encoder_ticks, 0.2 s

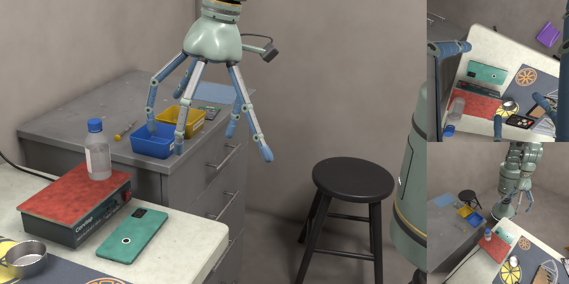R joints -39 12 3 20 -4 18 -23, 474 332 234, 15 14 -98, 48 85 20, 130, tips 0 -76 192, 135 -44 169, 40 56 192, -40 56 192, -135 -44 169. Torso joints 122. Camera 148 977 580, 37 -82 -45, -91 -42 1
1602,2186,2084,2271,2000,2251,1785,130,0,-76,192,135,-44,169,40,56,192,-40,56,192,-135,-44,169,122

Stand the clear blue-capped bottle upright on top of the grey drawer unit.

1644,2191,2082,2269,2001,2234,1841,112,0,-68,192,138,-44,166,33,47,192,-33,47,192,-138,-44,166,122
